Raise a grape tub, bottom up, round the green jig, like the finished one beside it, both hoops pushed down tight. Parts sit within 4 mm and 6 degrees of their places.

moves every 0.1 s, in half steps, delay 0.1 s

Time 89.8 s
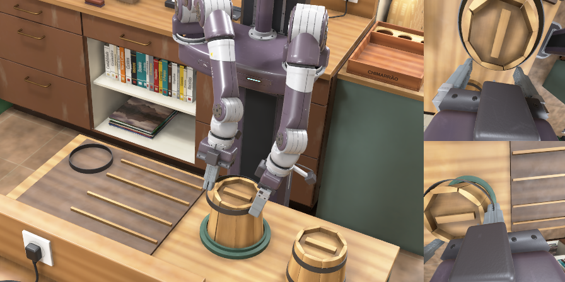C536 R509804613481596481408490538002e510700674 L543804599475596511539500592094e565691632

hold
R499498504500500500510
R499498504500500500509 L492498506
hold
hold
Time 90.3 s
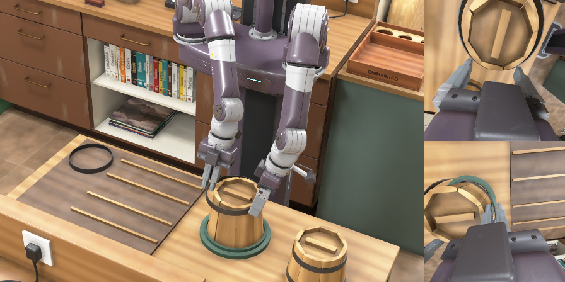C536 R509804613481596481408489538011e510700674 L543804599475596510539500592094e565691632

R497488503 L493498507
R497470503
R497460503
R499462504
R496472504500494500500
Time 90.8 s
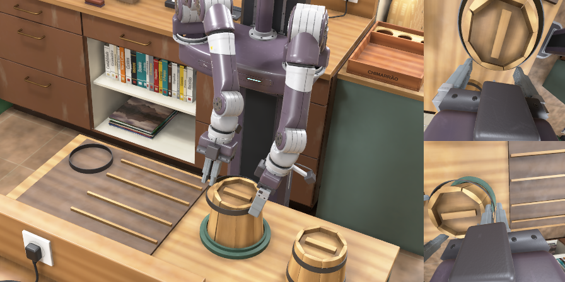C536 R509797613481596481408489538011e509695676 L543804599475596510539500592094e565690632

R493486504500482500500
R489494506500466497500
R485498508501448496500
R483498509501436496540
R486498509500430494540
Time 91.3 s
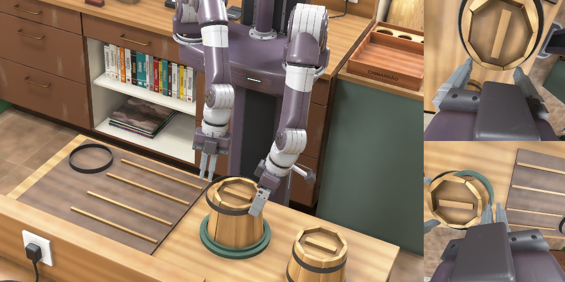C536 R507796614489597477401491509016e506691677 L543804599475596510539500592094e565690632

R489500506500428494540
R490504505500428494540 L495498506
R495508506501428496522
R497510506501426496500
R500512506501428493500 L493498507
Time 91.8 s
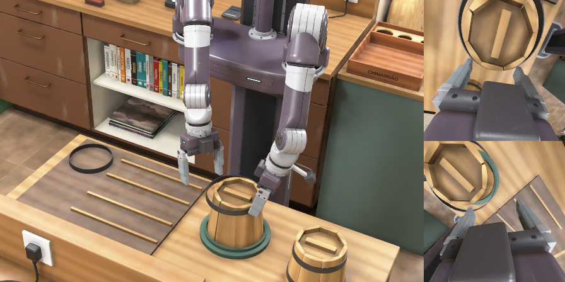C536 R505798615512597479420497440094e496691676 L543804599475596510539500592094e565691632

R502514504501430493500
R506518503500436494500
R509518503498450496500
R511518500499466499500
R514516497
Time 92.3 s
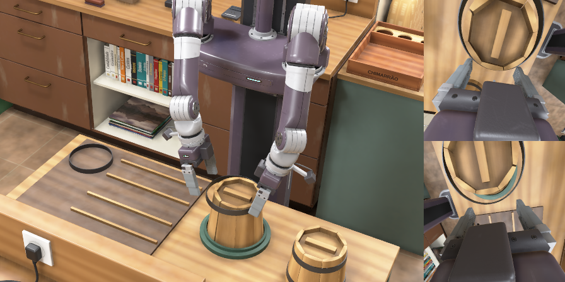C536 R507803614525596489460500408094e493700672 L543804599475596510539500592094e565690632

R513512498
R506504503
R499500504499500499500
R497498503
hold
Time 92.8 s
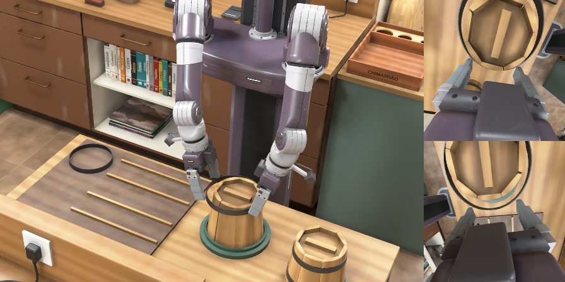C536 R509805614525596489461500408094e494701672 L543804599475596510539500592094e565690632

R499498504500500500500
R499498504
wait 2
R500496503
R504496501 L488498510
R508504500499500499500 L485504510
R510518498497500494500 L483518512504502507500
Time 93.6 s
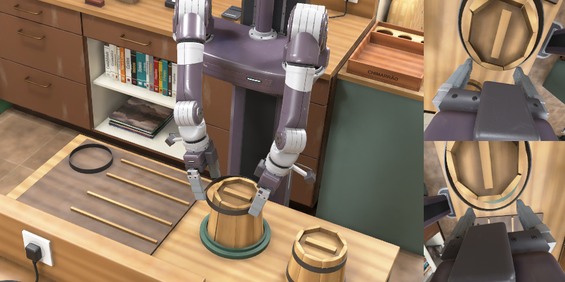C536 R509805613525596489461500408094e494702671 L543804599476596510539500592094e565690633

R514530497497498489500 L483536512506502511500
R517542494494498486500 L485550510508500515500
R520550494494498483500 L485558510509500520500
R522554494492498482500 L485560510511500521500
R524552492491498480500 L485562510509500520500
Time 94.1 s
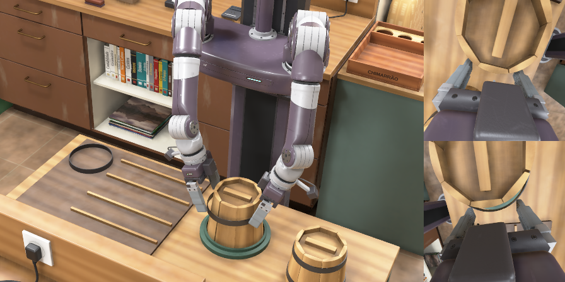C536 R511816613534593486460501408094e493710669 L544814599467593514539500592094e568699628

R525548491490498482500 L483560512508500518500
R525544494491498486500 L483554515506500517500
R522534494494498489500 L482544513505500513500
R521526492 L482534513
R518518492496498493500 L479526513
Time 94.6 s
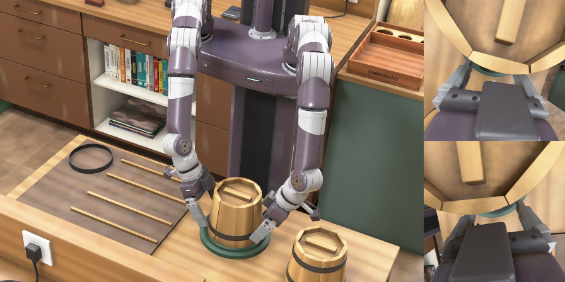C536 R512829613542589482460501408094e490723668 L545827599458589518539500592094e572715623

R517514494 L479522513503500506500
R517520494 L481526512
R517522494 L481526512
L481522512502500504500
R517522494
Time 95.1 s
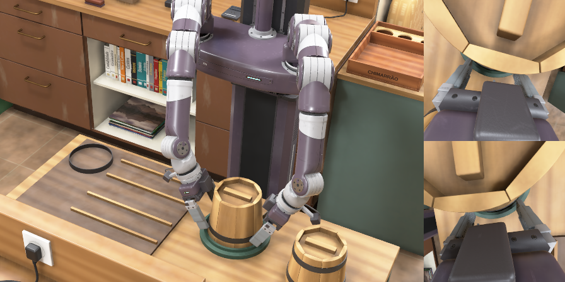C536 R512830612544588481461500408094e489726668 L545829599457588518539500592094e573719622

L481522512
hold
hold
hold
R501506501503500506500 L485518510500500500500
R485490510506500514500 L489514509500500497500
